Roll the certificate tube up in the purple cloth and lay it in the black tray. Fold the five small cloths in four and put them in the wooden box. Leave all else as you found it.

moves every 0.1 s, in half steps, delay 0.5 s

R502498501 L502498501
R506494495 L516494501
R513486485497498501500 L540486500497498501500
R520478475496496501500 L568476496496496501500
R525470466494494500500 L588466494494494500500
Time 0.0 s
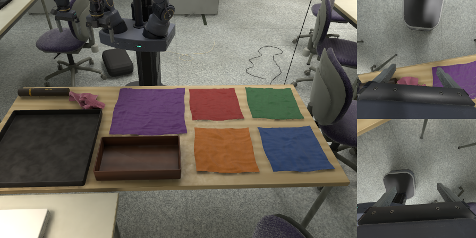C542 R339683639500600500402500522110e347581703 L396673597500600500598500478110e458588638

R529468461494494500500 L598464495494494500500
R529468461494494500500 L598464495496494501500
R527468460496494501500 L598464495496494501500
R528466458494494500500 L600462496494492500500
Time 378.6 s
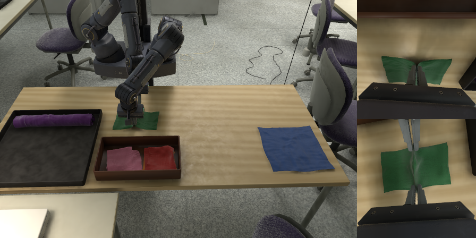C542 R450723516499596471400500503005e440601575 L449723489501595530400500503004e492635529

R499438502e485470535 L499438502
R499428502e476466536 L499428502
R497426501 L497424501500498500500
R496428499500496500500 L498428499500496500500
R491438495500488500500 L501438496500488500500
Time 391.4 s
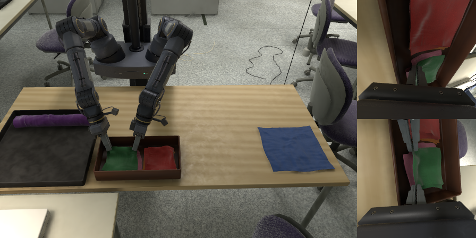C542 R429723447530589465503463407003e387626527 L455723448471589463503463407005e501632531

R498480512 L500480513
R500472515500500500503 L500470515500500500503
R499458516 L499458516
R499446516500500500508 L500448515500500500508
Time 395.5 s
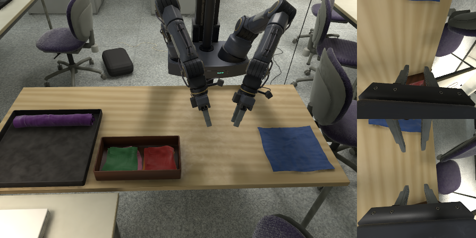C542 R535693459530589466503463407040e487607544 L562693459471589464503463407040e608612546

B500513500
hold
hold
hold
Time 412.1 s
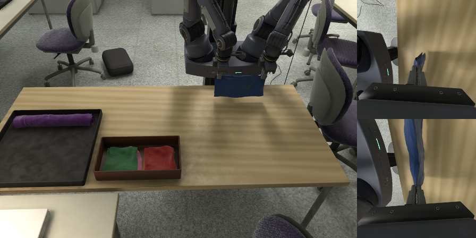C542 R551694545499597525504525403002e514584574 L606694547499597525504525403002e643587580

B500456500
B500450499
B500442499
B500437500
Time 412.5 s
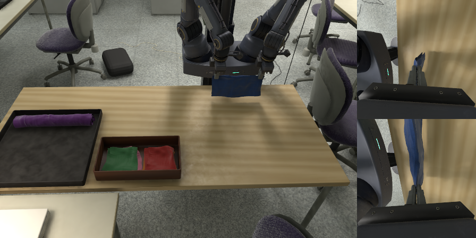C542 R546694545499597525504525403002e511584574 L601694547499597525504525403002e639587580

B500434500
B500431500
B500429499
B499428499
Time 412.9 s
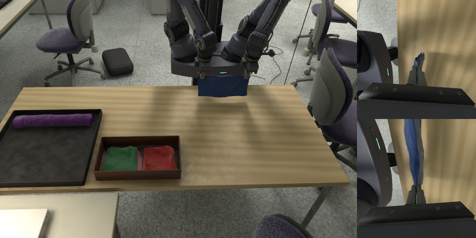C542 R527694544499597525504525403002e493584573 L582694546499597525504525403002e622587580

B499427499
B500427500
B500429500
B500434500
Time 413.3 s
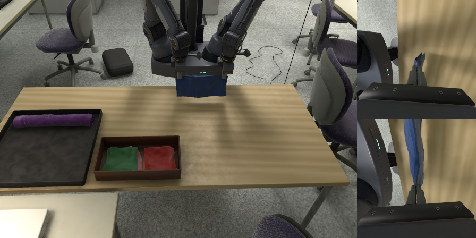C542 R498694543499597525504525403002e465584572 L553694545499597525504525403002e594587578

B500438500
B500444500
B500449499
B500457499
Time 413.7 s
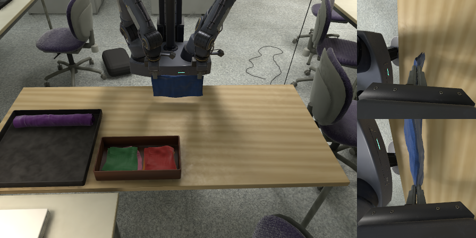C542 R471694543499597525504525403002e435584572 L526694545499597525504525403002e563587577

B500464500
B500472500
B500481500
B500490500
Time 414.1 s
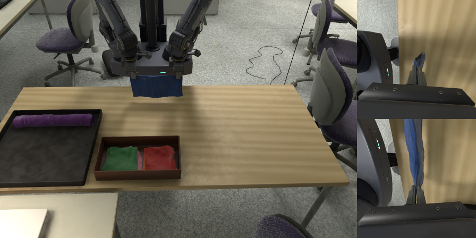C542 R445694542499597525504525403002e408584571 L500694543499597525504525403002e537587577

hold
hold
hold
hold
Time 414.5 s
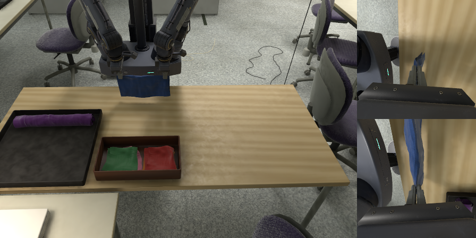C542 R428694541499597525503525403002e393584570 L484694543499597525503525403002e521587576

hold
R498508493 L498508493
R499516483 L497516482
R499522470 L497522470
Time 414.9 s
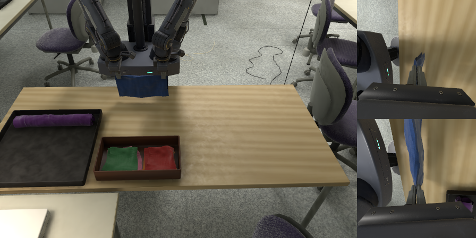C542 R426694541499597525503525403002e390584570 L482694543499597525503525403002e519587576

R499522464502500501500 L499522464503500499500
R498520460503500499500 L501518458
R499516456503500499500 L499516456502500501500
R500512454504500499500 L499514456504502501500
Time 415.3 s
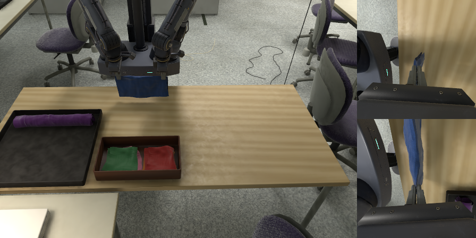C542 R426695540499597525503525403002e390584569 L481695542499597525503525403002e518587575

R501512456 L502512454
R501514456504502501500 L502512454504500499500
R502514454 L500512454
R500514454504500501500 L502514454504500499500
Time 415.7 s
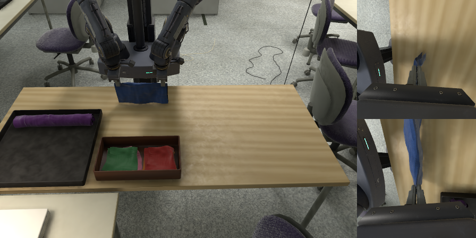C542 R426700532499596526503526404002e393588562 L481700533499596526504526404002e517591567

R499514456504500499500 L502514454
R501516456504500499500 L501518456504500501500
R501520458504500499500 L500520460506500500500
R501526463506500500500 L499526462508500500500
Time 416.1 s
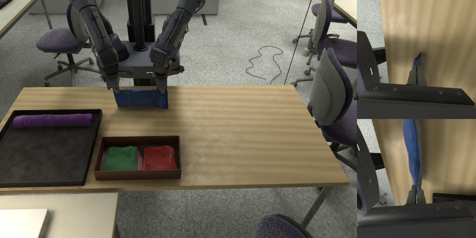C542 R427703522499596530503530404002e395593555 L481703523499596530503530405002e516597558

R500532466508500500500 L501530465508500500500
R500534466508500500500 L500534466508500500500
R500534466508500500500 L500534466506500500500
R500534466506500500500 L500534466506500500500
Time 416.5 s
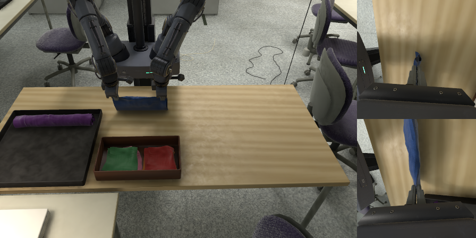C542 R427706512499595533503533406002e397600547 L482706514499595533503533405002e514603551

R499534468506500500500 L501534469506500500500
R501536469504500499500 L501536469504500499500
R501536469504500499500 L501536469504500499500
R499536468 L499534468
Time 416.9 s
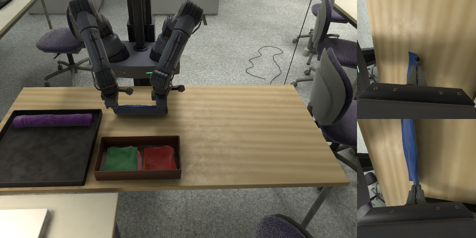C542 R427713504499592538503538408002e400610539 L482713506499592539503539408002e512613542

R501532471504500501500 L501532471502500501500
R501526477 L501526477502500501500
R500516485 L500516485
R500506494500500500500 L500506494
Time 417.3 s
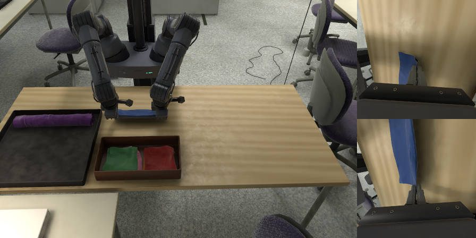C542 R427721497499590543503543410002e402621532 L482721498499590543503543410002e509624535

R499502497 L498502499501500498500
L500500500
hold
hold
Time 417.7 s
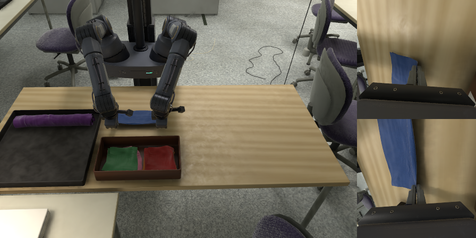C542 R427727491498589545502545411002e404633528 L483727493498589545503545411002e506634531

hold
R499498504500500500516 L499498502500500500516
R499496502 L499496502
hold
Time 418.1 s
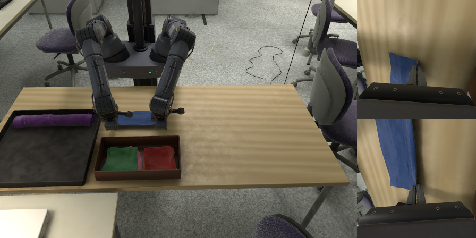C542 R427728490498589545502545411002e405635527 L482728492499589545503545411002e505636530

R500496500 L500494500
R501494496 L499492496
R500488492 L499488491
R500480485 L498482485
R499476483 L499476483
R500482487 L499482489
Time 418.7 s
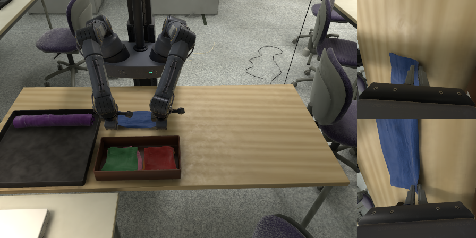C542 R427728490498589545502545411014e405635527 L483728492499589545503545411017e505636530

hold
L501498503
hold
hold
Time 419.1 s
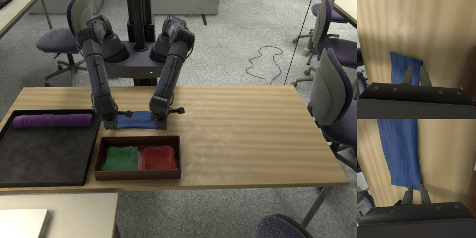C542 R428725487498589545502545411018e405636527 L482725489499589545503545411018e504637530

hold
R501486509494506498503 L497484497495506503503
R503472518489514496505 L496472492488512505505
R506464527485522495500 L492466491485520508500
R510470535485528495507e483420534 L488470492485526508507
R515478538484532497500e486426538 L482478492487530508500
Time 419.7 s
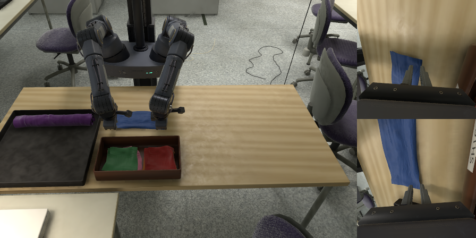C542 R428723486498589545502545411018e405637527 L483723488499589545503545411018e503637530

R515488540486534498500e487440534 L481488494491530510500
R516492541489534496500 L481492494493530510500
R516492541489534496504 L480492496493530510504
R516492543489534496500 L480492496491532510500
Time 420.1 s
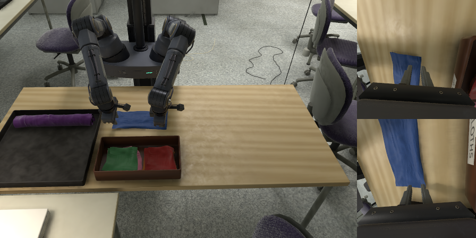C542 R429718490506593537493538408025e402626530 L482718486500593538491538408025e504632531

R516492543488534498500 L482494497491532510500
R517494539488534498500 L480494498493532510500
R518496535488534498503 L479496500494532511503
R520498529490534499500 L477498501496532511500
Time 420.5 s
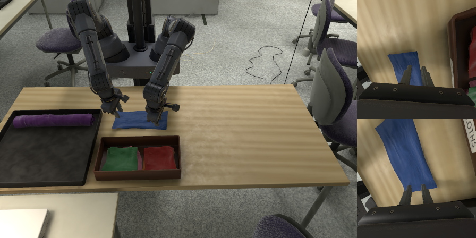C542 R432716498516595526471529409029e399611538 L478716484501595531469530410029e504628533

R524500524491534501500 L476500503497532510500
R524502522489534503500 L475502505499532510500
R524502522489534503503 L475502505499532510503
R524500522491534503500 L477502505499530510500
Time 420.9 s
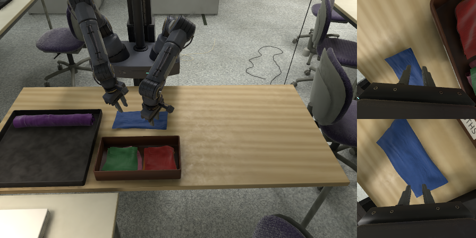C542 R436715506522597512449522417032e398601546 L473715483501597526447522418032e504626533

R523502522491534503500 L475502505499530510500
R523502520489534503500 L475504507499532510500
R522504517489534503500 L477504507499532510500
R522506511491534503500 L479504508501532509500
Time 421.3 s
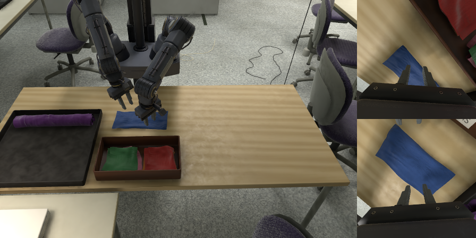C542 R440715511522597499429515431035e402596552 L468715484499597524427516433035e503627533

R521508507492534504503 L481506509503532509503
R522508505492534506500 L478508510504534508500
R522508505492534506504 L480508510504532508504
R522508505492536504500 L478508510504532508500
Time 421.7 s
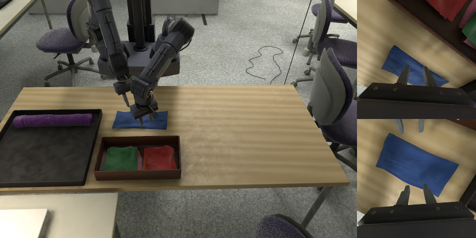C542 R445716515519597486414509450035e412593559 L463716485498597524413510452035e502629532

R520508504492534504500 L481508509504532508500
R514504502494526505500 L485506508502524507500
R510502501495518503500 L490504505501516504500
R504502501497510501500 L494502505499508502500
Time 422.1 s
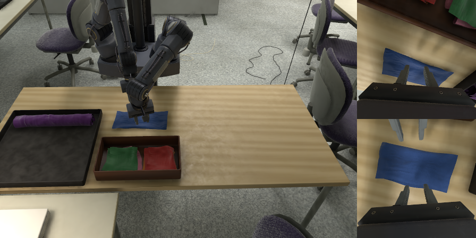C542 R450718517511597477404504473039e427594567 L459718486498596527403505474039e501631531

L495500503500504500500
R499500502
hold
R501498503500500500500
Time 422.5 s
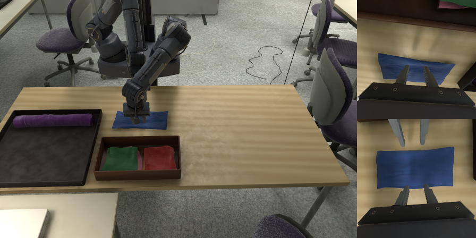C542 R454719517502596471400500494039e442598577 L456719487498596529400500494039e498634530

hold
R499502502 L499500504
R502520501500506500500 L499518510500506500500
R504536499500510500500 L497536518500510500500
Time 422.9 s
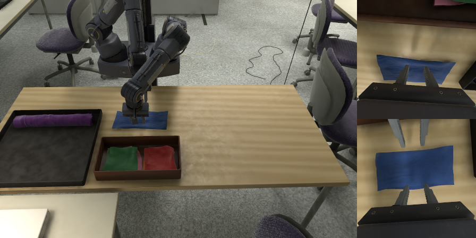C542 R454720517501596470400500497039e444599579 L455720488499596530400500497039e498635530

R504540499 L498540514500508500500
R502532501 L500532506
R499522502 L499522502
R499516502 L499516502
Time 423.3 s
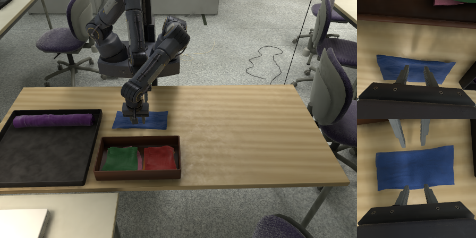C542 R454720517501596470400500497039e445599579 L455720488499596529400500497039e498635530

R499510502 L499510502
R499508502 L499508502
hold
hold
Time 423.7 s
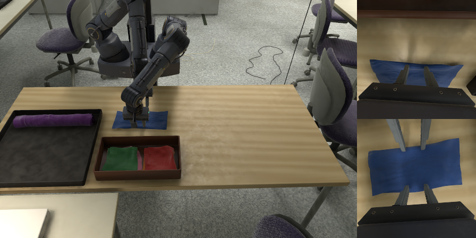C542 R455727517499596471400500502039e449605576 L455727490500595530400500502039e497638529

R499504502500500500491 L499502502500500500491
hold
hold
hold
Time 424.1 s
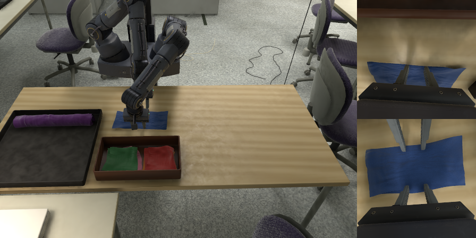C542 R455730517499595470400500501039e449606574 L455730490500596530400500502039e497639528

hold
hold
R497504503500500500491 L499502502500500500491
hold
hold
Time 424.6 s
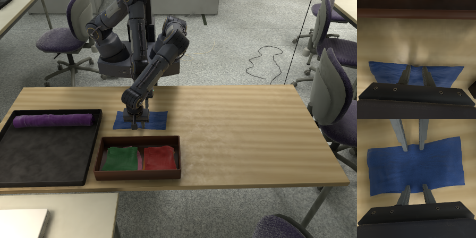C542 R455730517500595470400500501030e449606574 L455730490500596530400500502030e497640528

hold
R497504503502502501491 L499502502500500500491
hold
hold
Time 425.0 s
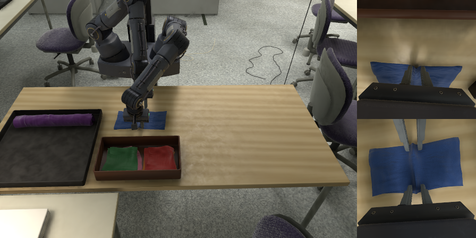C542 R455730517500595470400500501021e449606574 L455730490500596530400500502021e497640528

hold
R499504502500500500494 L499502502500500500494
R499504502500500500494 L499502502500500500494
hold
L499502502500500500495
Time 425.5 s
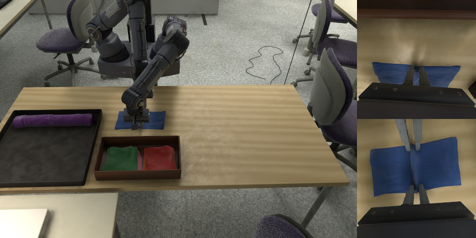C542 R455730517500595470400500502013e449606574 L455730490500595530400500502012e497640528

hold
hold
hold
hold
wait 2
